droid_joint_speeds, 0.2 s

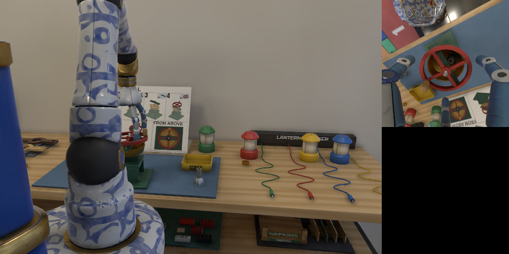R joints -26 17 4 104 0 60 -26, 424 226 188, 0 0 -100, 56 83 0, 129, tips 0 -73 147, 63 36 146, -63 36 147. Torso joints 434. Base. Camera -398 -445 503, 85 45 -28, 47 -88 0

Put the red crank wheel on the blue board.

[0.01, 0.10, 0.01, 0.06, 0.01, -0.14, -0.01, 0.09, 0.000, 0.000, 0.000, 0.000, 0.000, 0.000, 0.000, 0.000, 0.000, 0.000, 0.000, 0.000, 0.00]
